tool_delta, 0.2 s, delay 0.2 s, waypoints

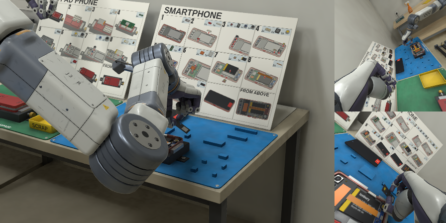R 18 500 1213, 6 99 9, 51 -11 85, 5, tips 18 32 107, 18 60 108, 6 45 65, -10 41 58, -21 41 52. L -343 296 1520, 17 98 -11, -94 20 29, 0, tips 14 -39 123, 22 -48 125, 4 -49 124, -12 -51 122, -28 -53 110. Base. Camera 561, 0 36 93, 100 1 0

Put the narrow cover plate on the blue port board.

R498486500520496550495t500503498i501495498m500500500r500500500l501500500 L500500500t500497499i500498500m500500500r500500500l500500500 B500500500
